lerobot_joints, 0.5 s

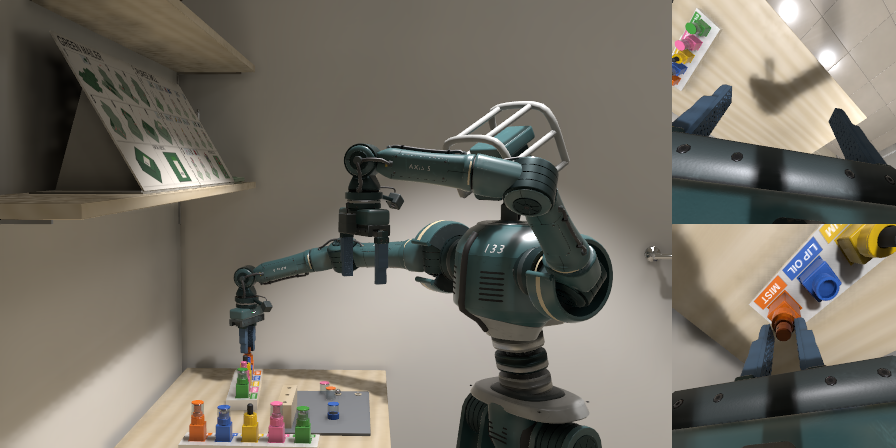R joints 83 71 -107 34 -72 75 -162, 377 -719 962, -2 -1 -100, 84 54 -2, 25. L joints 132 23 -113 75 128 -96 47, 489 129 1289, 0 0 -100, 0 100 0, 110. Torso joints 487. Base. Camera 1217 1366 1485, -48 -88 -7, -88 48 0
{"right_j1.pos": 82.7, "right_j2.pos": 71.1, "right_j3.pos": -106.8, "right_j4.pos": 33.8, "right_j5.pos": -72.5, "right_j6.pos": 75.3, "right_j7.pos": -161.9, "right_grip.pos": 22, "left_j1.pos": 131.9, "left_j2.pos": 23.2, "left_j3.pos": -112.7, "left_j4.pos": 75.4, "left_j5.pos": 127.5, "left_j6.pos": -96.4, "left_j7.pos": 46.5, "left_grip.pos": 100, "t1.pos": 487.2, "forward.pos": 0.0, "left.pos": 0.0, "turn_left.pos": 0.0}

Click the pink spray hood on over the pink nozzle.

{"right_j1.pos": 89.6, "right_j2.pos": 78.1, "right_j3.pos": -107.0, "right_j4.pos": 47.4, "right_j5.pos": -79.3, "right_j6.pos": 77.7, "right_j7.pos": -154.6, "right_grip.pos": 38, "left_j1.pos": 131.9, "left_j2.pos": 23.3, "left_j3.pos": -112.7, "left_j4.pos": 75.6, "left_j5.pos": 127.5, "left_j6.pos": -96.3, "left_j7.pos": 46.6, "left_grip.pos": 100, "t1.pos": 487.6, "forward.pos": -0.1, "left.pos": 0.1, "turn_left.pos": 0.0}
